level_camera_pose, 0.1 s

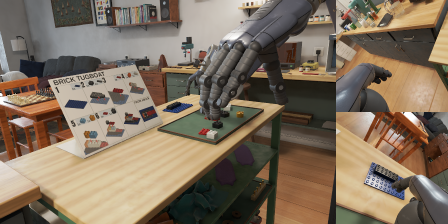R 123 303 1281, 0 100 1, -66 -1 75, 96, tips 15 -12 123, 24 106 124, 6 106 125, -10 40 66, -21 39 60. L 105 100 362, 0 100 0, 97 0 26, 96, tips 15 12 123, 21 -106 124, 4 -106 125, -13 -107 122, -28 -104 102. Base. Camera 396, -2 29 96, 100 6 0
R531576570500600501434499575096t500500500i500500500m500500500r500500500l500500500 L526525341500600500597500526096t500500500i500500500m500500500r500500500l500500500 B500500500

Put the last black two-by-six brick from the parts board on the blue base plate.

R540577563500600500438500579096t500500501r500500501 L526525340500600500597500526096
